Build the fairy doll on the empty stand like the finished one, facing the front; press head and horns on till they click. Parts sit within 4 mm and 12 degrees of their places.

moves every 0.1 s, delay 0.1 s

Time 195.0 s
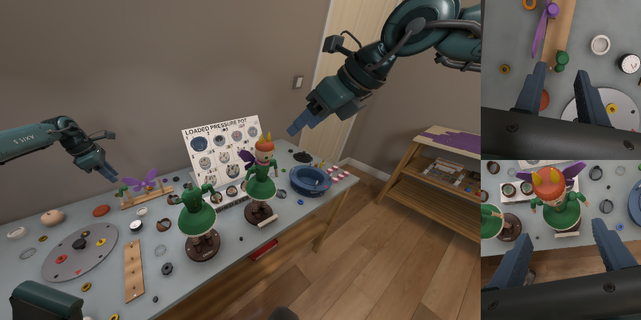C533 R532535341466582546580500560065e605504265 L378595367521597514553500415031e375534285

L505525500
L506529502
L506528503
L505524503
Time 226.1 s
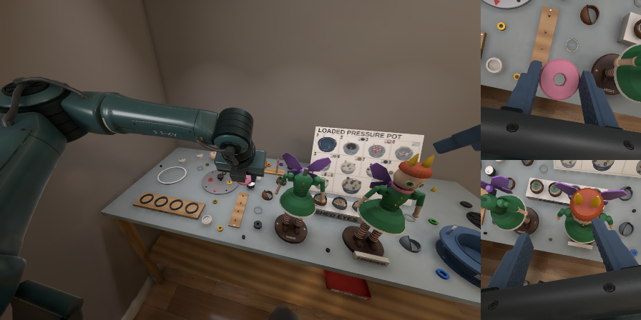C533 R591532313493581558599500513065e629522223 L501571340510586549598501478042e421516316

L552479486500512499500e540489502
L552479486500512499500
L551480486500511499500
L542483489500509500500
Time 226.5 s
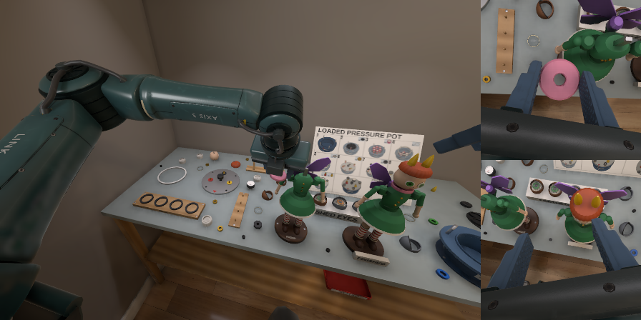C533 R591532313493581558599500513065e629522223 L523562335519587546592501461042e439511317

L530488492500507500500
L516493496
hold
hold
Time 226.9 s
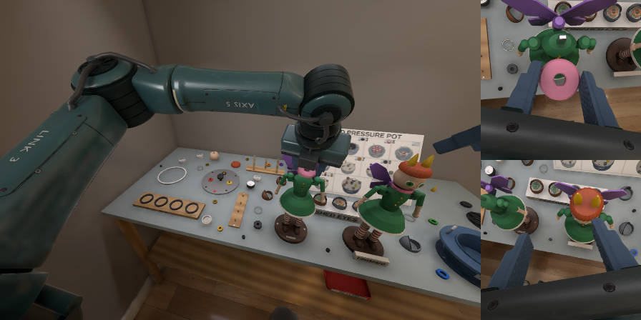C533 R591532313493581558599500513065e629522223 L537557331523587544588501452042e450509316

hold
hold
L503501507500501500500
L506502514500501499500
L510504523
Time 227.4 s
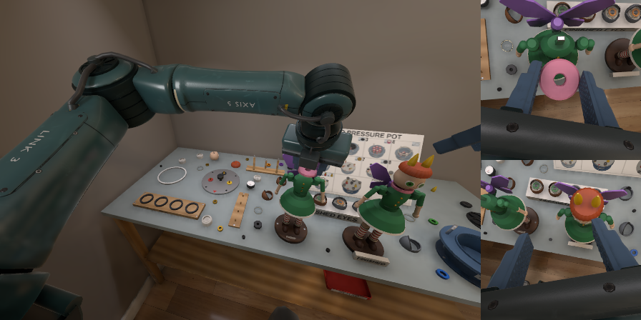C533 R591532313493581558599500513065e629522223 L537557332524586544588501452042e450510316

L511505527
L509507522
L505509513501500499500
R500500500
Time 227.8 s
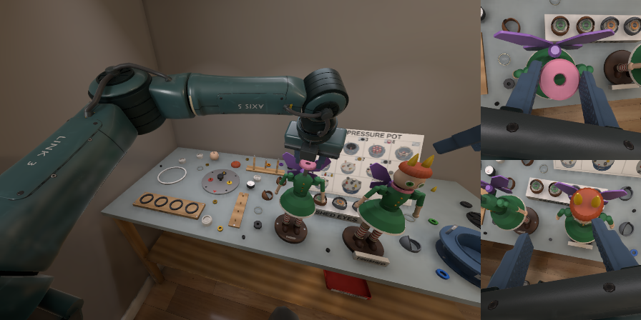C533 R591532313493581558599500513065e629522223 L541559342524587544587500452042e453513317

L500502501
hold
hold
L500501500
L500501500500500501500
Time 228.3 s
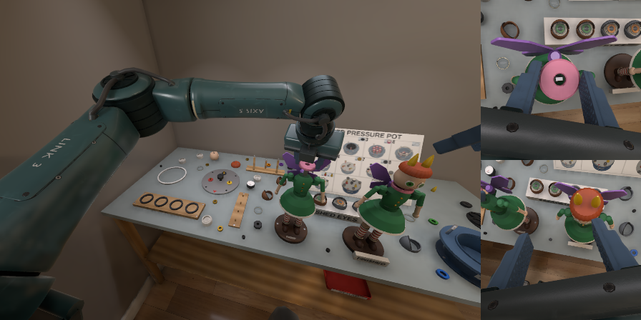C533 R591532313493581558599500513065e629522223 L542561343525586545587500451042e453514318

L500503500
L500504500
L500505500
L500505500
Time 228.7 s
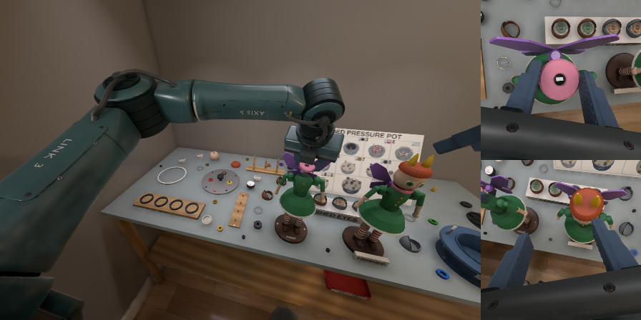C533 R591532313493581558599500513065e629522223 L542562343524586545587500451042e454514318

L500505500
L500504500
hold
hold
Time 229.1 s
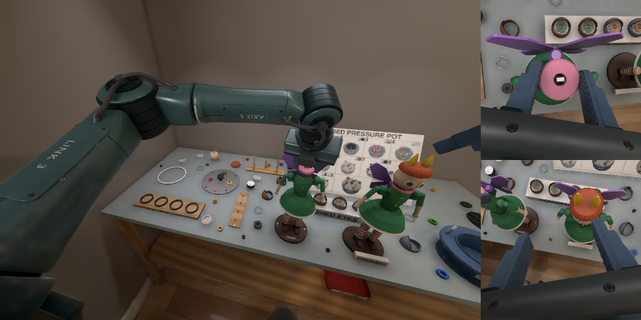C533 R591532313493581558599500513065e629522223 L542564343524586545587500451042e454515318

hold
L500504500
L500512500
L500514500
L500508500
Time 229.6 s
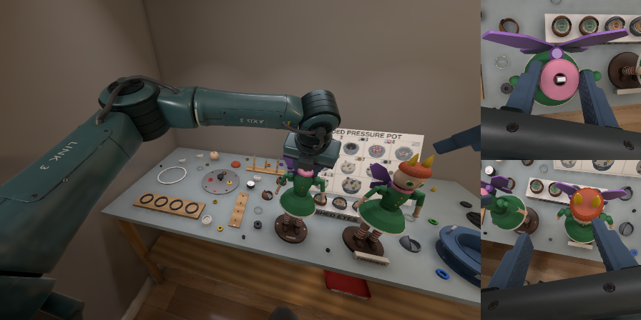C533 R591532313493581558599500513065e629522223 L542567343524586545587500451042e454516318

hold
hold
L500500500500500500514
hold
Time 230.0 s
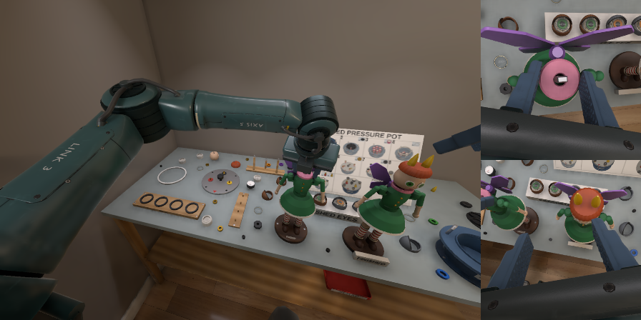C533 R591532313493581558599500513065e629522223 L542568343524586545587500451042e454517319

hold
hold
L500498499
L497491496
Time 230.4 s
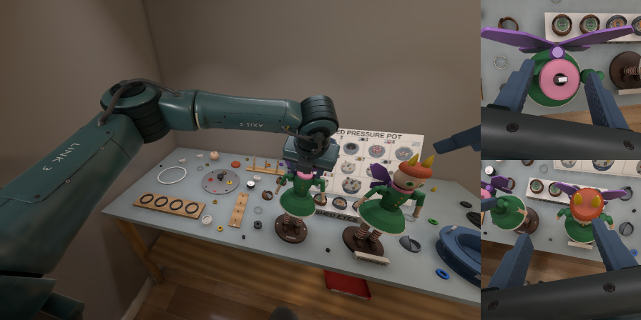C533 R591532313493581558599500513065e629522223 L542568343524586545587500451056e454517319

L494482491
L492475487
L489473487
L476482494500498500500
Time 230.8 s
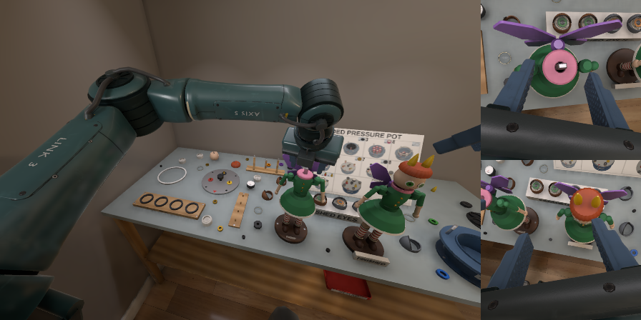C533 R591532313493581558599500513065e629522223 L539560339525586545587500451056e452514318

L462494503500497500500
L451506511500496500500
L448512515500495500500
L447515517500495500500
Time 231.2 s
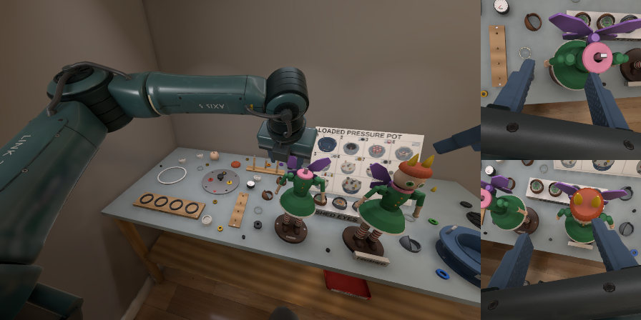C533 R591532313493581558599500513065e629522223 L523559341523586546590500455056e438512318

L447516517500495500500e453511494
L447515517500495500500e453510490
L447514517500495501500e455512488
L447515517499495501500e455513485
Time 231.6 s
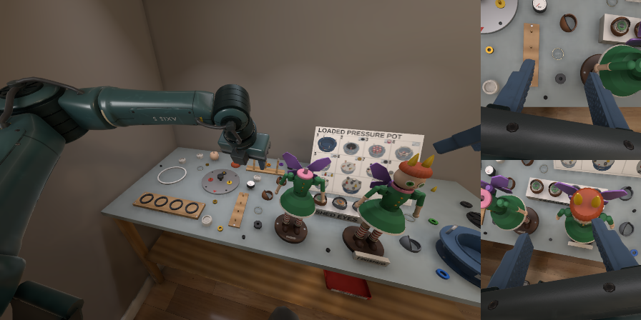C533 R591532313493581558599500513065e629522223 L501565347520586548593500462056e418517315

L447515517499495500500
L446515517500494500500
L446515517500494501500
L447514517500495501500
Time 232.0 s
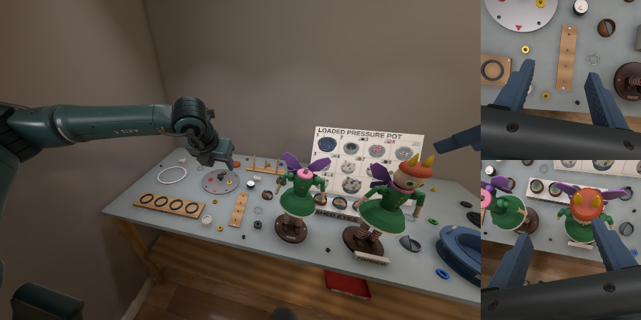C533 R591532313493581558599500513065e629522223 L478571354516586548595500469056e399523308

L448514517500495500500
L453513515500495500500e474509477
L461511512500496500500
L478506507
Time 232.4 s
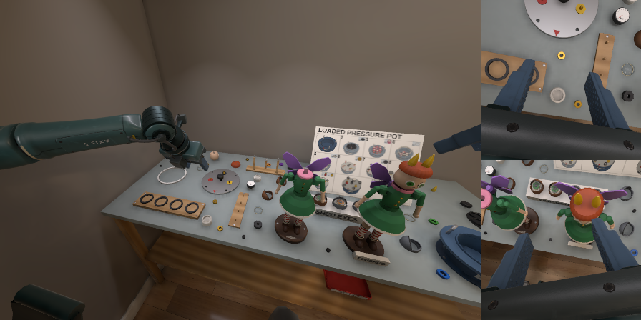C533 R591532313493581558599500513065e629522223 L457577360513586549597500476056e386529298

hold
hold
L501499500
hold
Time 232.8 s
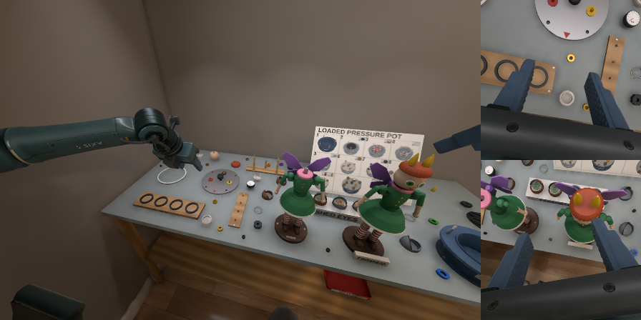C533 R591532313493581558599500513065e629522223 L454578361512586549597500477056e383530295

hold
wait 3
B501501496
B503505487
B505511472
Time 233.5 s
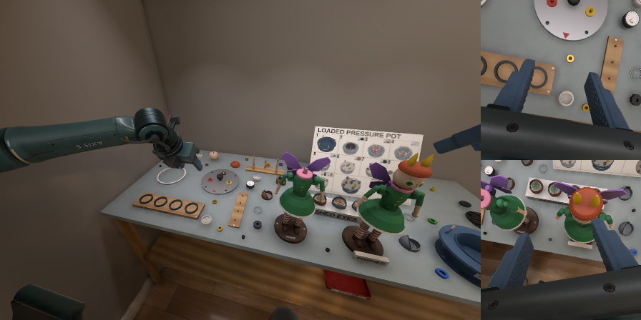C533 R591532313493581558599500513065e629522224 L454578361512586549597500477056e383530295

L500500501 B508517458
B512522445
B514525436
B515528429
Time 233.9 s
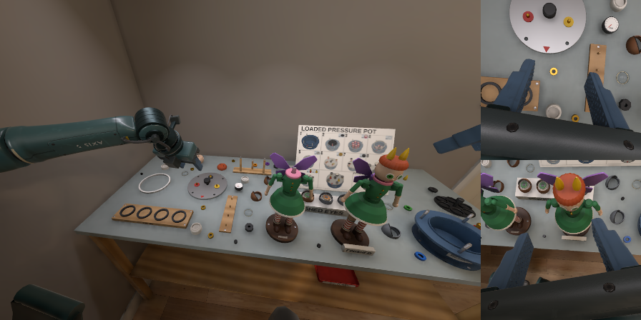C533 R591532313493581558599500513065e630522225 L454578362512586549597500477056e383530292

B516529425
B517529424
B516528427
B514526433
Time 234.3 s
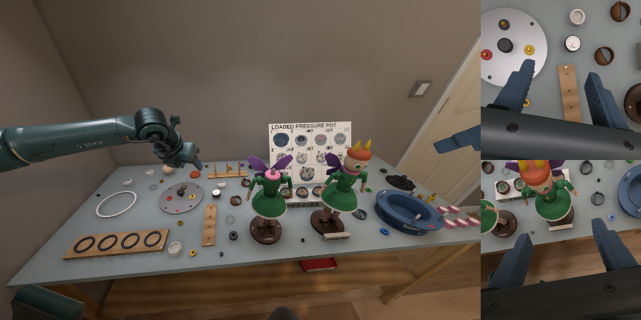C533 R591532313493581558599500513065e630522225 L454578362512586549597500477056e383530291

B512523442
B510519453
B507513466
B504507481
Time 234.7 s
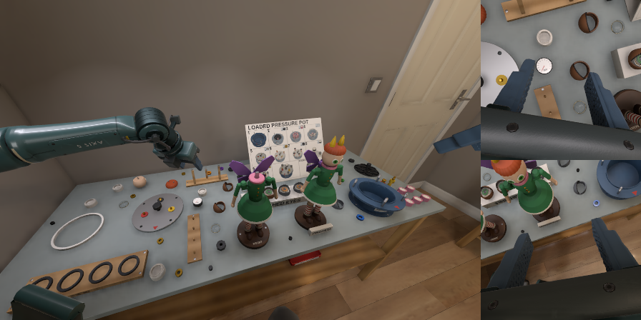C533 R591532313493581558599500513065e630522224 L454578362512586549597500477056e383530293

hold
hold
hold
hold
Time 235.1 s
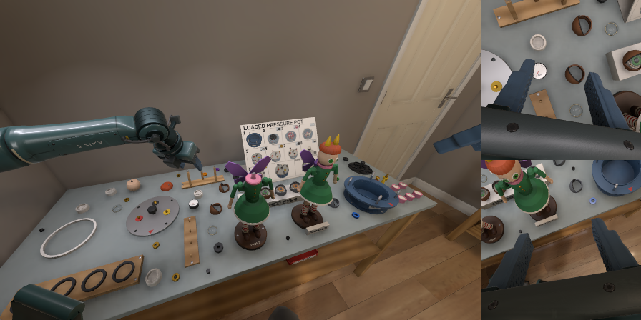C533 R591532313493581558599500513065e629522223 L454578362512586549597500477056e383530296

hold
L489504503500499500517
L477508506500498500500
L463513510500497500500
L455516512500496500500
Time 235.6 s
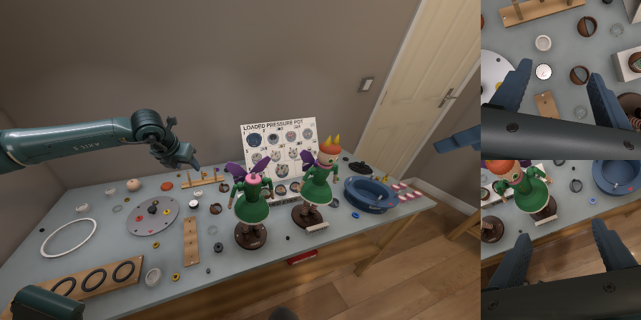C533 R591532313493581558599500513065e629522223 L449579363511586549598500478065e381532293

L449519513500495500500
L448518513500495500500
L449518513500495501500
L449518513500495501500
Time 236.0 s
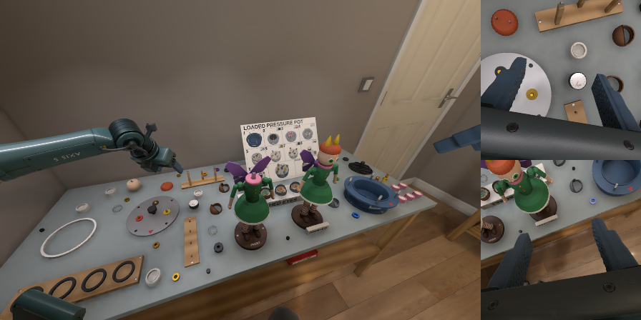C533 R591532313493581558599500513065e629522223 L429587368508586550599499484073e375537285

L449518514500495500500
L449518514500495500500
L449518513500495500500
L449518513500495500500
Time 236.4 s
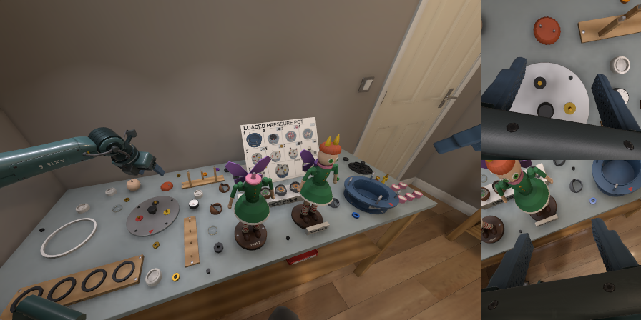C533 R591532313493581558599500513065e629522223 L408594373505587550600500491073e372539279

L449518513500495500500e500500500
L450518513500495500500e501500503
L451518513501495500500e502502507
L454520513500495501500e504504511
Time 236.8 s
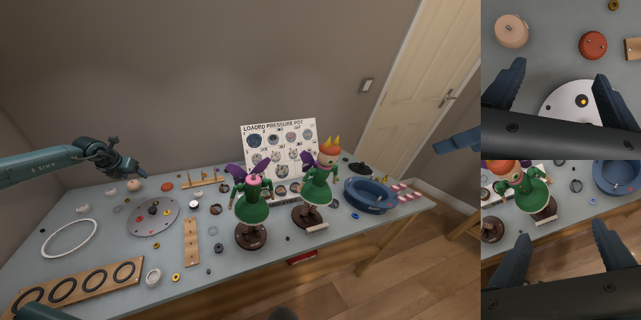C533 R591532313493581558599500513065e629522223 L386603378501587550600499498073e372541279

L463521514500496501500e507503515
L475522515
L487519512500499500500
L496514508500499500500
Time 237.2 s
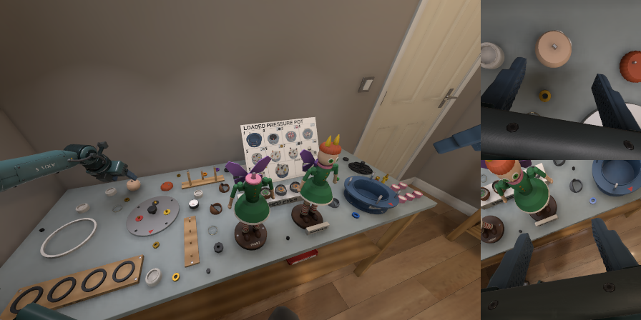C533 R591532313493581558599500513065e629522223 L370611384498587550600500503073e375542285

L500507505
hold
hold
hold
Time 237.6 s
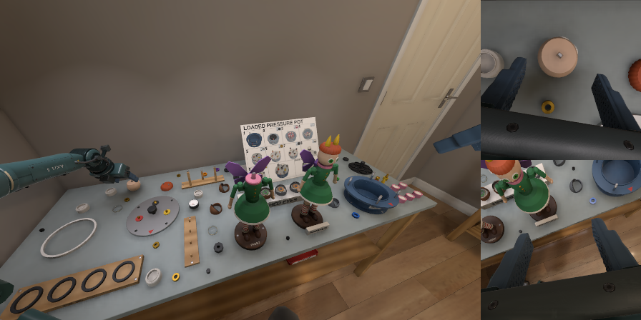C533 R591532313493581558599500513065e629522223 L369614386498587550600500504073e377543288

hold
hold
L499501499
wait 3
L499509504
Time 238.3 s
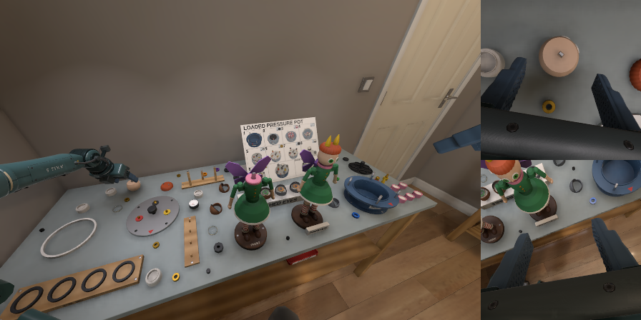C533 R591532313493581558599500513065e629522223 L369615386498587550600500504073e377543288

L498519508
L499526511
L499526512
L499523512
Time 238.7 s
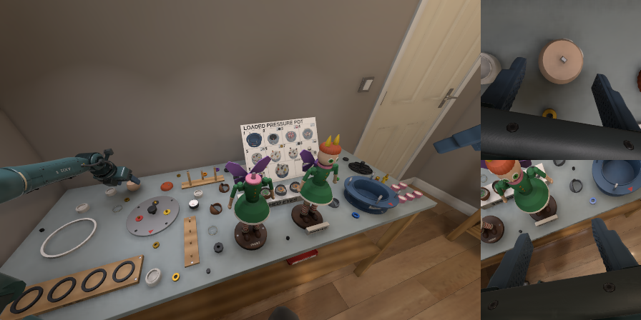C533 R591532313493581558599500513065e629522223 L369621389498587550600500504073e380546292

L499518510
L500510506
L500503502
hold
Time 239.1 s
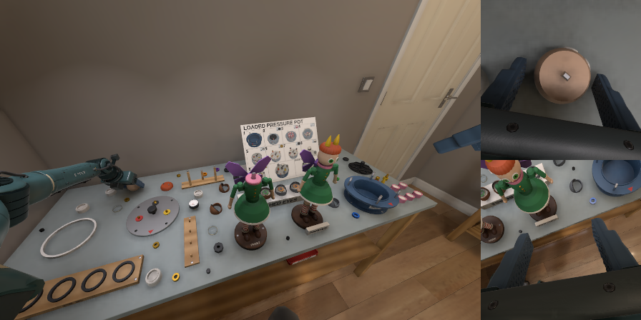C533 R591532313493581558599500513065e629522223 L368629393498587550600500504073e386552298

hold
L500500500500500500460
L500500500500500500460
L500500500500500500460
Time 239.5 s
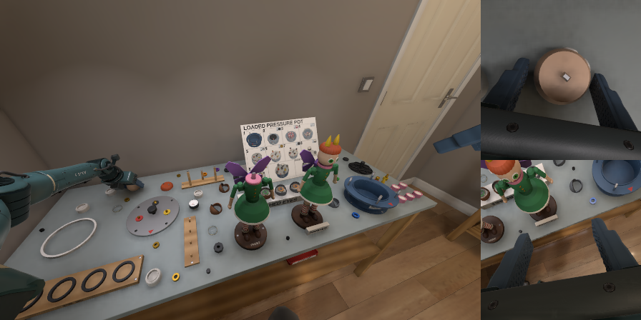C533 R591532313493581558599500513065e629522223 L368629393498587550600500504063e386552298

L500500500500500500460
L500500500500500500490
L500500500500500500490
L500499500500500500490
L499491500
L501480500500501500500
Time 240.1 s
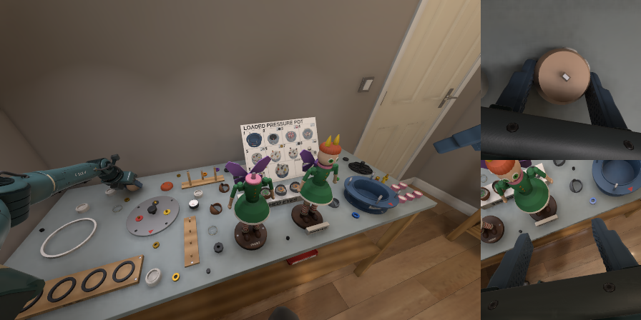C533 R591532313493581558599500513065e629522223 L368629393498587550600500504053e386552298

L512470499501507500500
L525464498501514500500
L532461498501517500500
L535461498500519500500
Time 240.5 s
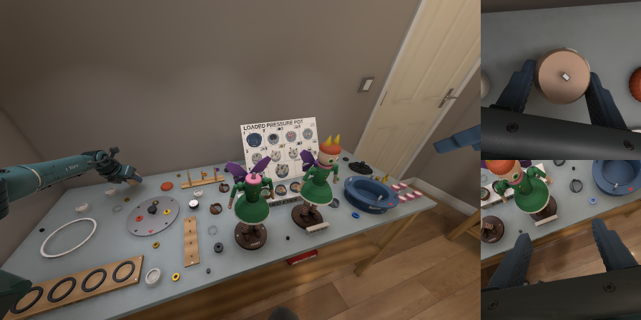C533 R591532313493581558599500513065e629522223 L373618392503586550600500494053e382546294

L536462497500520500500
L537463495501520500500
L536464493501520500500
L537465491501520500500e498489496
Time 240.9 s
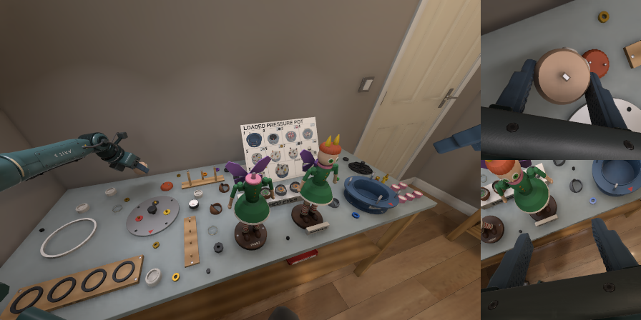C533 R591532313493581558599500513065e629522223 L388602391517586548594500467053e379541291

L537466488500519499500e498489496
L537467485500519499500e498490496
L537469483501520500500
L538469482501520500500
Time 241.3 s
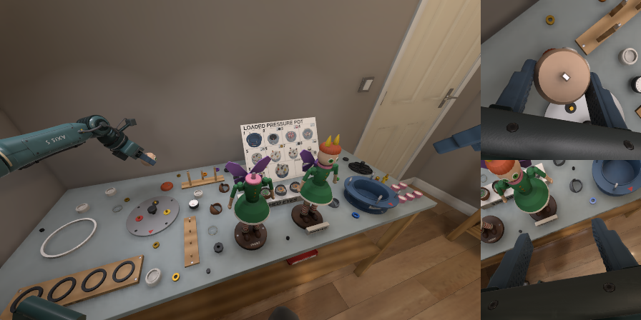C533 R591532313493581558599500513065e629522223 L404588387530586542581500442053e378537289

L538470479500520499500
L539470477500520499500
L539471476501519499500
L539472475500519499500
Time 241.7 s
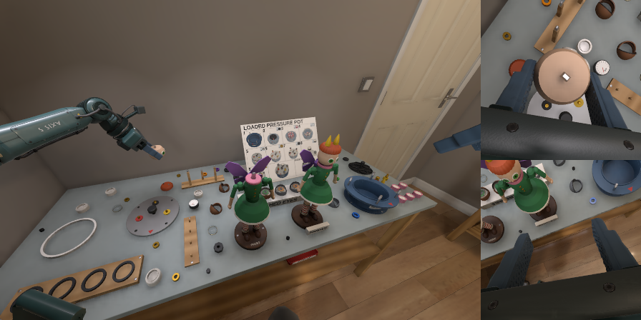C533 R591532313493581558599500513065e629522223 L420575378542585533561500421053e377535288

L539474475500520500500
L540475475500520500500
L540476474500520500500
L540478473500519500500e509489510
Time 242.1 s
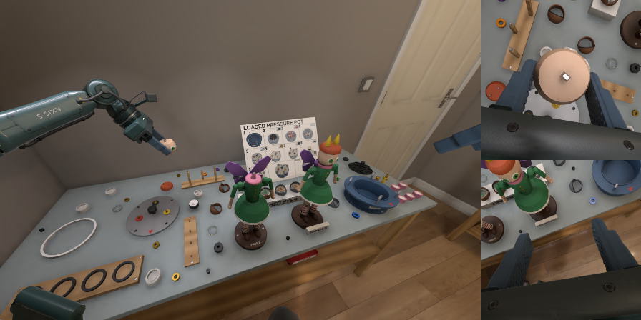C533 R591532313493581558599500513065e629522223 L436564368550585520537501407053e379532290

L541479474500519500500e510488510
L541480474500520500500
L542482473499520501500
L542484473499519501500
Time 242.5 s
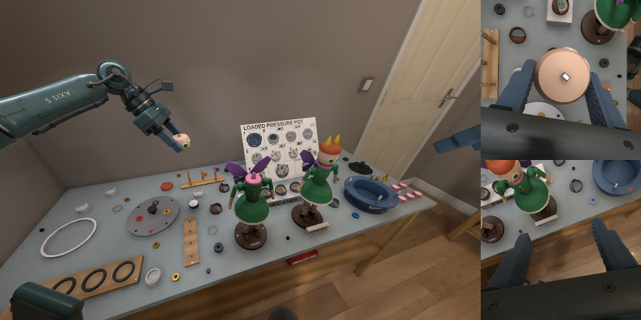C533 R591532313493581558599500513065e629522223 L453554357553585505509501400053e383528295

L542485473500519501500
L541486474500520501500
L539489474500520501500e523488516
L537493475500519501500
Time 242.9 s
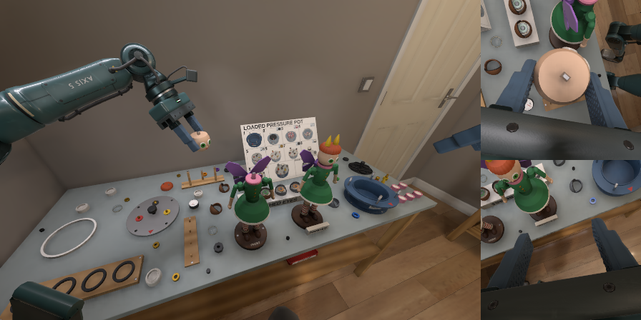C533 R591532313493581558599500513065e629522223 L471548346551586490480500402053e392524302

L534497477500519500500
L530501479500519500500
L523510482500519501500
L518516484501519501500
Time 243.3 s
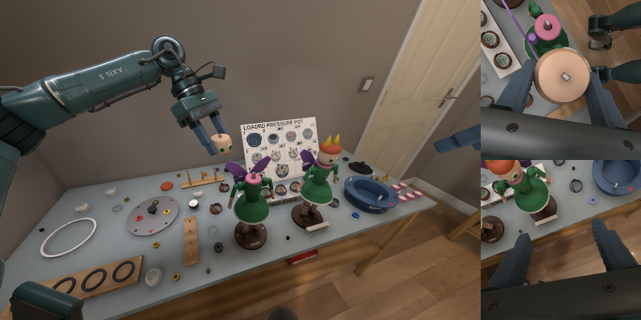C533 R591531313493581558599500513065e629522223 L485546336545586476454500411053e402521309

L513518487501517500500
L508516491500513500500
L504509495500507500500
hold
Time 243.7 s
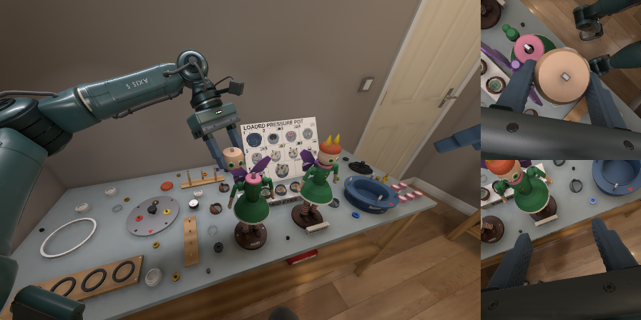C533 R591531313493581558599500513065e629522223 L492553331537587467434500425053e408523313

L500500500
hold
hold
hold
L507500502
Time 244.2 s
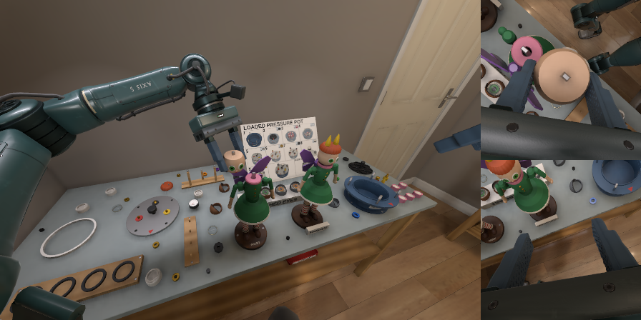C533 R591531313493581558599500513065e629522223 L492554330537587466432500427053e408524313

L516501505
L525503509499500500500e523496509
L529505510
L523506508
